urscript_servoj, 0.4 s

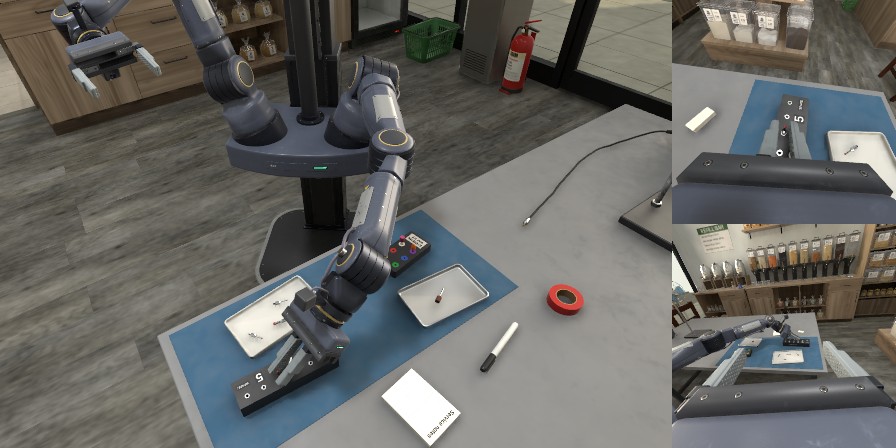R joints 9 -7 -16 107 63 66 77, 443 -246 378, 64 74 -22, 75 -66 -3, 110. L joints 10 89 74 16 126 -52 -55, 827 95 48, 55 -57 -61, -72 -69 0, 15. Torso joints 419. Camera 1159 259 701, -73 -12 -68, -12 99 -4
servoj([0.1522, -0.1216, -0.2823, 1.8716, 1.0940, 1.1575, 1.3422]) # right
rq_move(0) # right
servoj([0.1710, 1.5530, 1.2875, 0.2788, 2.2047, -0.9004, -0.9598]) # left
rq_move(221) # left
set_torso([0.419])

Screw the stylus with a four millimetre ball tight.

servoj([0.2515, 1.4794, 1.1176, 0.5783, 2.0686, -0.6665, -0.5261]) # left
